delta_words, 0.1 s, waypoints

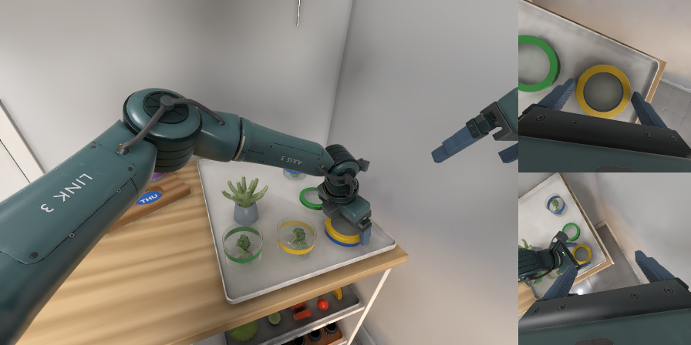R 349 168 313, -3 85 53, 100 2 3, 105. L 215 405 390, 34 93 18, 47 0 -88, 102. Base. Head 12 33. Camera 1279, 0 54 84, 100 0 0

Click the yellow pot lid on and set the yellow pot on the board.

R right 0 tipaway 0 L right 0 tipright 1 close 20 B500500500 E499500
